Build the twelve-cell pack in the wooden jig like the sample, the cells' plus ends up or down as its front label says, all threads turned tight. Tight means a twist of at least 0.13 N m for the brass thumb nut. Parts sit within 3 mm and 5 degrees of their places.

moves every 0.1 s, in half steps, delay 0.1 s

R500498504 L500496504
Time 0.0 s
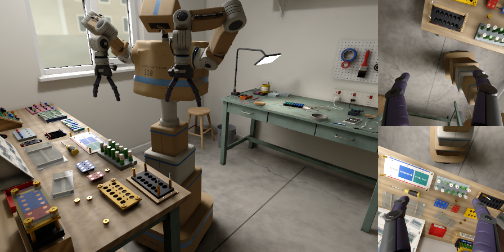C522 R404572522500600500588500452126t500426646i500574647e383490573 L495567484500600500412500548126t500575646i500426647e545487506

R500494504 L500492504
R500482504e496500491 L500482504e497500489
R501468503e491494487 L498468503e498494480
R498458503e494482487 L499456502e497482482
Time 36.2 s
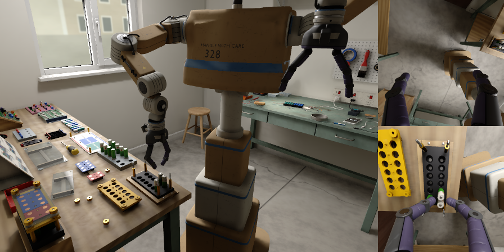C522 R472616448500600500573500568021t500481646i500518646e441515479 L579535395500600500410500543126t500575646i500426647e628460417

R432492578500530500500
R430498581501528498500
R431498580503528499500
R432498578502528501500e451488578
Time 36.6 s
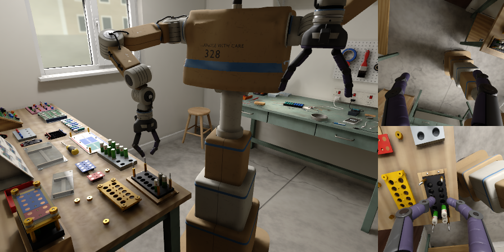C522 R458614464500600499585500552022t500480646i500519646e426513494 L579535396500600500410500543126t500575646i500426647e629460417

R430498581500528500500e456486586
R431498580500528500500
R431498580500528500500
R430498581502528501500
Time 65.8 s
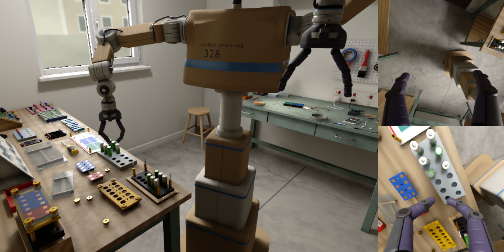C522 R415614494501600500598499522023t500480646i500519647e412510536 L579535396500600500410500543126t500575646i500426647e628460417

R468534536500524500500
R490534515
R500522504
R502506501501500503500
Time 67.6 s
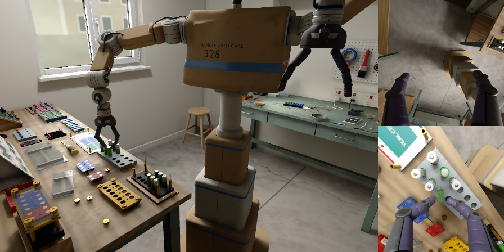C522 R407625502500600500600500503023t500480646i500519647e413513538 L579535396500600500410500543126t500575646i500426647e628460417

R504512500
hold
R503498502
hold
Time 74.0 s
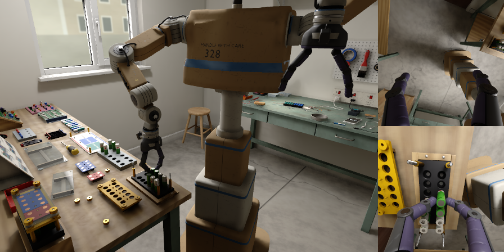C522 R466629454500600501572500570018t500482646i500517646e438525486 L579535396500600500410500543126t500575646i500426647e628460417

R488430516500504500500
R474426531500508500500t500499500i500501500
R453450553501516498500
R436478573501524498500i500501500e441476572
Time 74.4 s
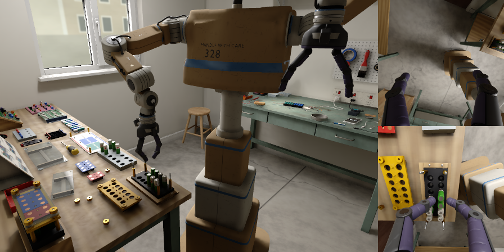C522 R462615458500600500575500567021t500481646i500519646e431518490 L579535396500600500410500543126t500575646i500426647e628460417

R426494584500528500500
R427498582500528500500
R426500584502528501500
R426498584502528501500
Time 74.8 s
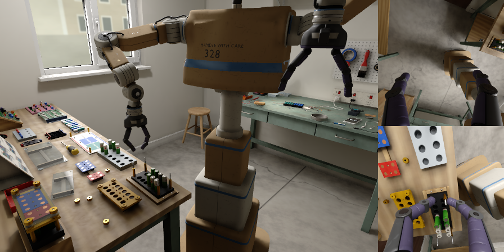C522 R448614473500600499585500552022t500480646i500519646e419514508 L579535396500600500410500543126t500575646i500426647e628460417

R427498582500528500500
R427498582500528500500
R426498584500528500500
R429498580500526500500
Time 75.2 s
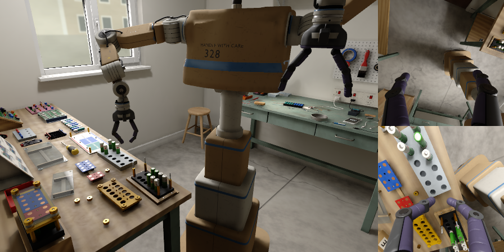C522 R430614493500600500595500530022t500480646i500520646e413512530 L579535396500600500410500543126t500575646i500426647e628460417

R429496580500526500500
R431498580502526501500
R438510572502526501500
R447524561500522500500
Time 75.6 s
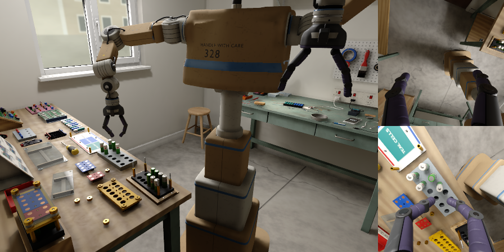C522 R414614510500600500599500511022t500480646i500520646e413508549 L579535396500600500410500543126t500575646i500426647e628460417

R469534538499512502500
R487538518
R500524504
R502506501
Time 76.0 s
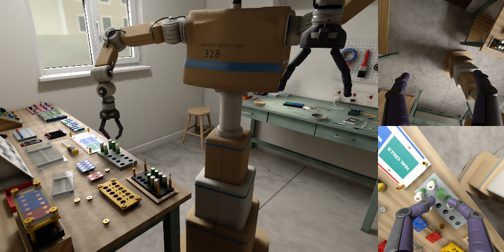C522 R407622517500600500600500503023t500480646i500520646e414509553 L579535396500600500410500543126t500575646i500426647e628460417

hold
hold
hold
hold
R506496499
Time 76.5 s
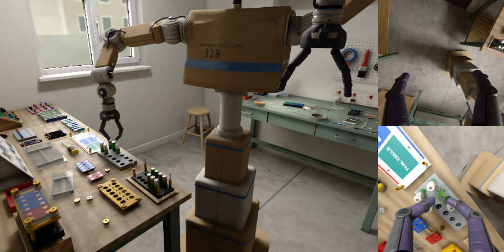C522 R407623517500600500600500503023t500480646i500520646e414510552 L579535396500600500410500543126t500575646i500426647e628460417

R507496497
hold
hold
hold
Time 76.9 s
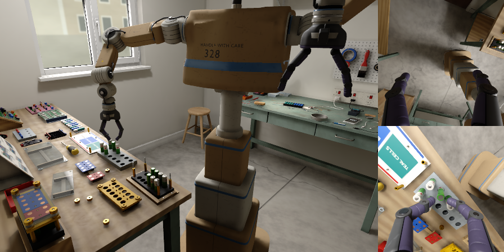C522 R408622517500600500600500503023t500480646i500520646e414510552 L579535396500600500410500543126t500575646i500426647e628460417

R502510501
R502522501e496506476
R503524499e497512475
R503518499e498512480
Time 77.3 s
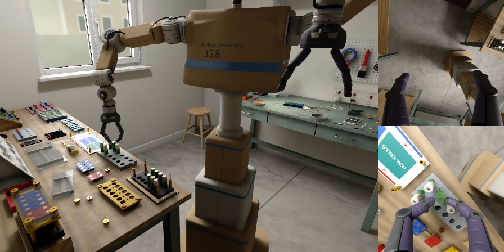C522 R408626517500600500600500503023t500480646i500520646e414511550 L579535396500600500410500543126t500575646i500426647e628460417

R503512502
hold
R503498502
R502498501
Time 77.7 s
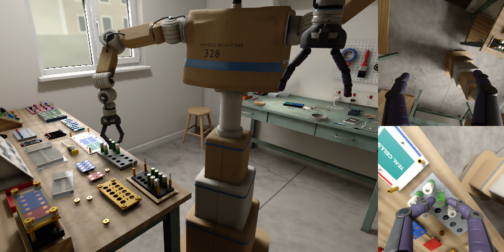C522 R408629517500600500600500503023t500480646i500520646e414512548 L579535396500600500410500543126t500575646i500426647e628460416

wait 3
Rt500504500i500495500
hold
hold
Rt500504500i500495500
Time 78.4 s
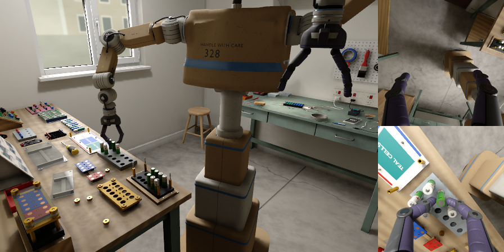C522 R408629517500600500600500503017t500483646i500517647e414512547 L579535396500600500410500543126t500575646i500426647e628460416

Rt500503499i500495498
R503492502t500508496i500486494
R503474502t500514493i500478489
R502452501t500515493i500478489
R502424501t500515494i500478490
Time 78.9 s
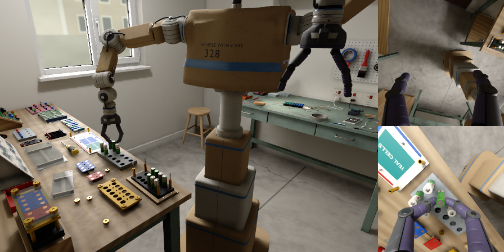C522 R408627517500600499600500503013t500485645i500514646e414511549 L579535396500600500410500543126t500575646i500426647e628460416

R504404498
R515402483501494498500
R528412466503484499500
R545446443503468499500
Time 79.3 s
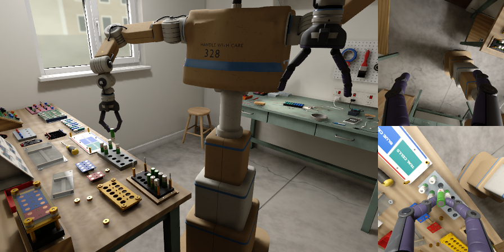C522 R409609515500600499600500505012t500485645i500514646e415505558 L579535396500600500410500543126t500575646i500426647e628460416

R557478425500454500500
R564492417500450500500
R566496417501452498500
R567496415501452498500e494504393
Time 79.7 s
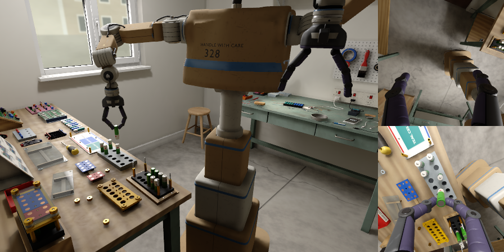C522 R420602501500600500594500534012t500485645i500514646e412505546 L579535396500600500410500543126t500575646i500426647e628460416

R566496417500452500500e502500391
R565496418500454500500
R565498418500452500500
R563498419498452499500
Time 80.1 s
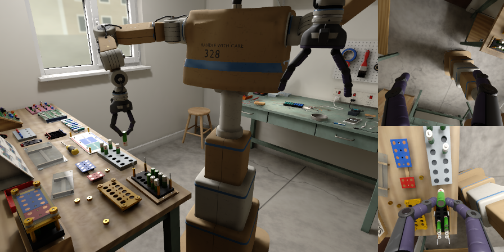C522 R434602482500600501576500565012t500485645i500514646e413506523 L579535396500600500410500543126t500575646i500426647e628460417

R564496417498452499500
R566496417498452499500
R565498418500452500500
R563500422500452500500
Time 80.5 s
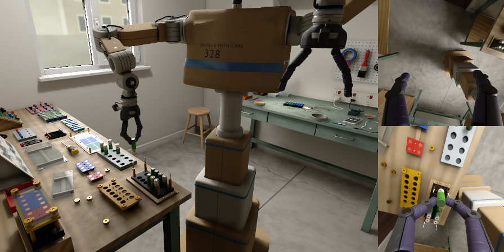C522 R445602466500600500552499586012t500485645i500514646e420508502 L579535396500600500410500543126t500575646i500426647e628460417

R555504428497454501500
R536516454497472501500
R517526480e526512474
R505520496
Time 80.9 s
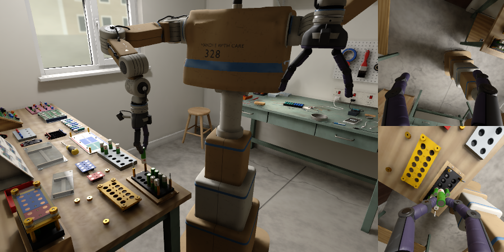C522 R459604449500600501519499598012t500485645i500514646e431509487 L579535395500600500410500543126t500575646i500426647e628460417

R500508500498500499500
hold
hold
hold
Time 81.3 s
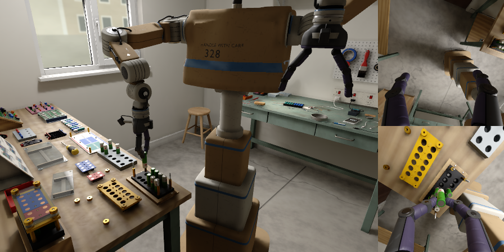C522 R459607448500600500519500598012t500485645i500514646e433510486 L579535396500600500410500543126t500575646i500426647e629460417

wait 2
R500498504
hold
R500496504
hold
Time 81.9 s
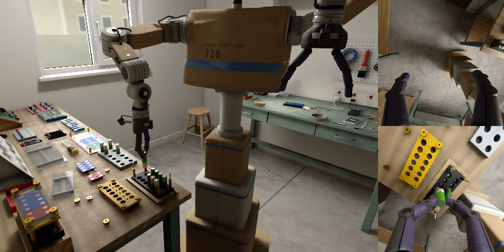C522 R459607448500600500519500598012t500485645i500514646e433510486 L579535396500600500410500543126t500575646i500426647e629460417

hold
R501516503
R501536503
R501552503
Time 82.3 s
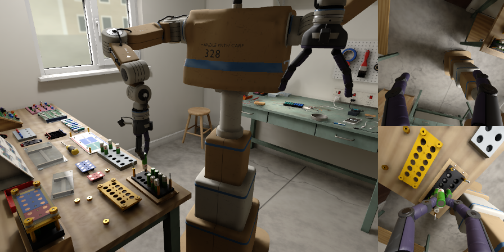C522 R459610448500600500519500598012t500485645i500514646e433511486 L579535396500600500410500543126t500575646i500426647e629460417

R499564502
R501558503
R501546503
R500532504
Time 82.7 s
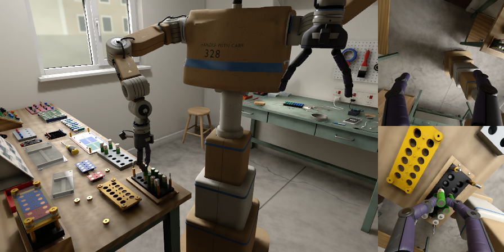C522 R459623448500600501519499598012t500485645i500514646e436519485 L579535396500600500410500543126t500575646i500426647e629460417

R501524503
R499516502
R501514503
R501508503
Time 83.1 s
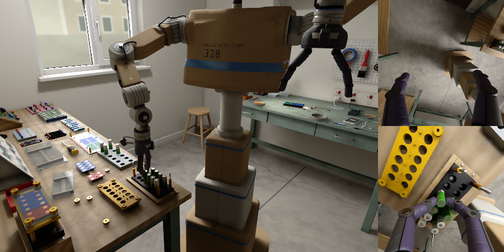C522 R459628448500600500519500598012t500485645i500514646e438523485 L579535396500600500410500543126t500575646i500426647e629460417

hold
R501500503
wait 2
Rt500507497i500489496
R501500503500498500500t500499500i500499500
Rt500498500i500502500
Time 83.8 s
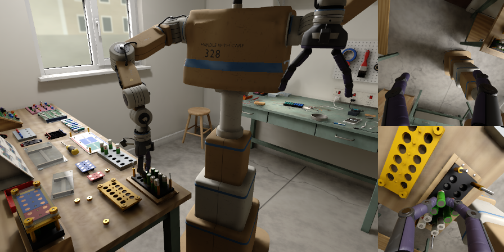C522 R459629448500600500519500598012t500485645i500514646e439524485 L579535396500600500410500543126t500575646i500426647e628460417

R501496503500502500500t500497500i500503500
R501478503
R498454503
R492434514500502500500i500501500
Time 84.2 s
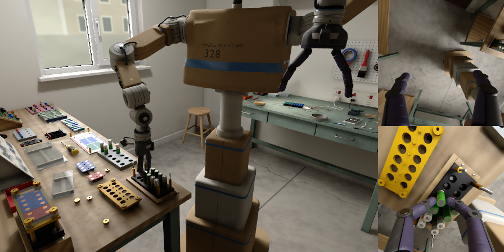C522 R459628448500600500519500598018t500482645i500517646e438523485 L579535396500600500410500543126t500575646i500426647e628460417

R483426527500510500500t500499500i500502500
R466446550500534500500t500499501
R453476572500556500500t500498501
R444494583501564498500i500501501e450496572
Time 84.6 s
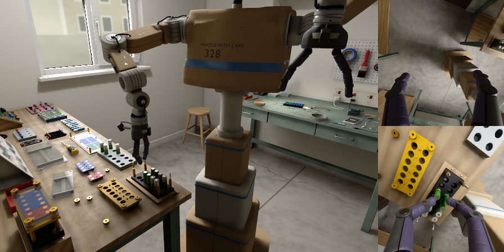C522 R455615454500600499531501595021t500481645i500519646e429516491 L579535396500600500410500543126t500575646i500426647e629460417

R440498585501564498500e453494579
R441498586502562501500
R443498587502560501500
R441498586501562498500
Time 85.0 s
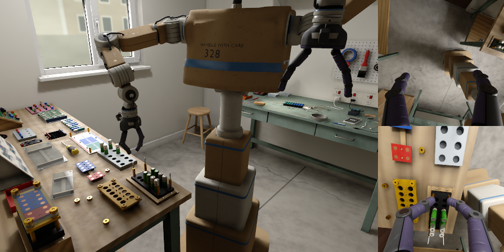C522 R442614471500600500570500571023t500480646i500520647e418514509 L579535396500600500410500543126t500575646i500426647e629460417

R442498584500562500500
R441498586500562500500
R442498584500560500500
R444498583500560500500
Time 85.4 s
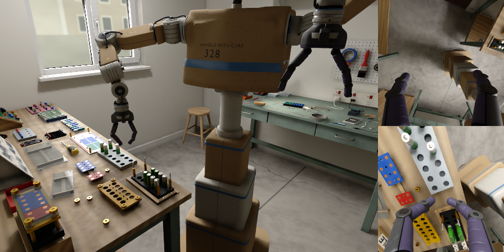C522 R429614489500600500595500531023t500480646i500520647e413513530 L579535396500600500410500543126t500575646i500426647e628460417

R444500583500562500500
R451512571500554500500
R462526557502542501500
R479534534502524501500
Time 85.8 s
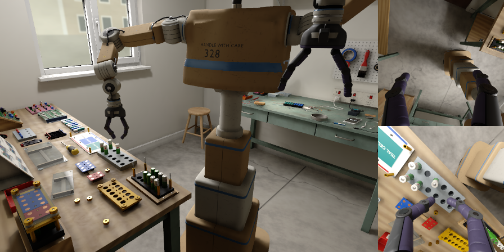C522 R418615505500600500600500492023t500480646i500520647e413510548 L579535396500600500410500543126t500575646i500426647e628460417

R492534516
R501520506
R503506502
hold
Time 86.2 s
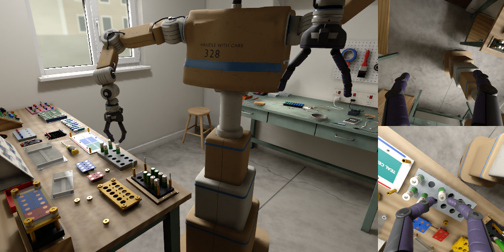C522 R414622511500600500597500477023t500480646i500520647e414512548 L579535396500600500410500543126t500575646i500426647e628460416

hold
hold
hold
R504496498
hold
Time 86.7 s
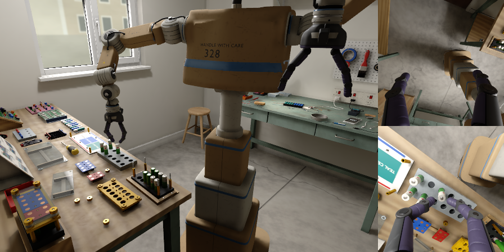C522 R414623511500600500597500477023t500480646i500520647e414512548 L579535396500600500410500543126t500575646i500426647e628460417

hold
hold
R503510499
R503522499
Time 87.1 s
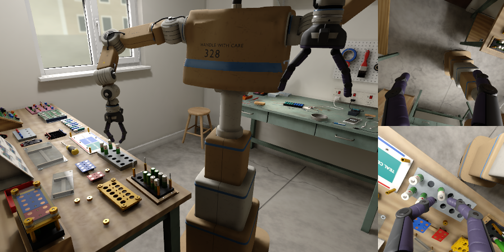C522 R414623511500600500597500477023t500480646i500520647e414512548 L579535396500600500410500543126t500575646i500426647e628460417

R502524501
R503520502
R502512501
hold
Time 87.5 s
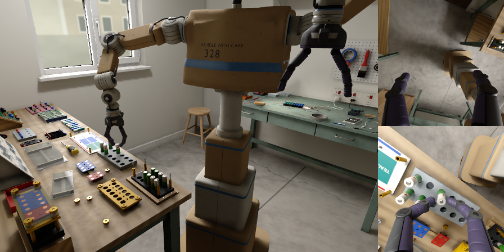C522 R414628510500600500597500477023t500480646i500520647e414515545 L579535396500600500410500543126t500575646i500426647e628460416

hold
R504498500
Re498496492
hold
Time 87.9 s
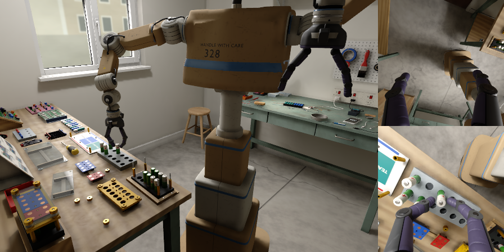C522 R414629511500600500597500477023t500480646i500520647e414516545 L579535396500600500410500543126t500575646i500426647e628460417

R502496501
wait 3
Rt500505500i500494500
hold
Rt500505500i500494500
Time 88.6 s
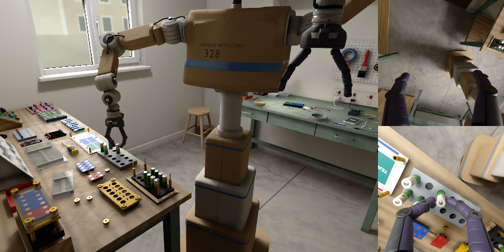C522 R414629510500600500597500477019t500482646i500518647e414515544 L579535396500600500410500543126t500575646i500426647e628460417

Rt500501500i500498499
Rt500506498i500490496
R502492501t500512495i500481492
R502472501t500517492i500476488
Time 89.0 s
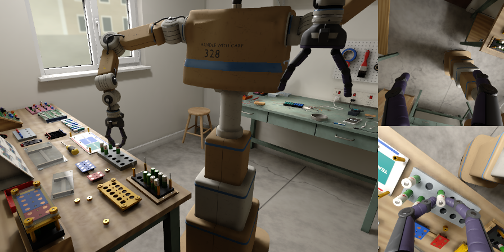C522 R414629510500600500597500477014t500484646i500515647e414515544 L579535396500600500410500543126t500575646i500426647e628460417

R502446501i500477489
R503416499i500476489
R506398499t500516493
R521400482500490500500
